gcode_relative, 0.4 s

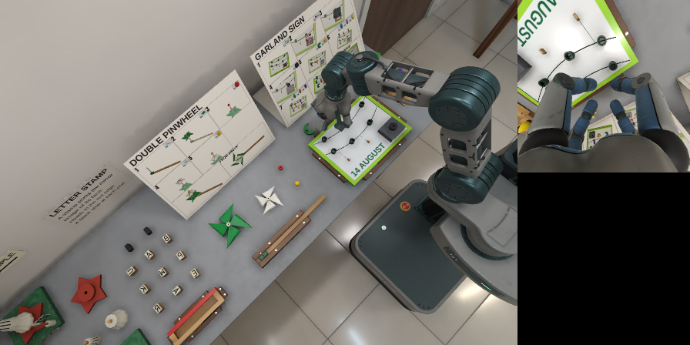R 126 -560 90, -1 1 -100, 15 -99 -1, 40, tips 0 -29 157, 29 0 157, 0 30 158, -29 0 157. Base. Camera 561 -276 1040, -14 -31 -94, -74 67 -11

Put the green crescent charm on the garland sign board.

G91 G1 X38.0 Y-39.1 Z-17.9 A0.0 B0.0 C46.0 S39.7
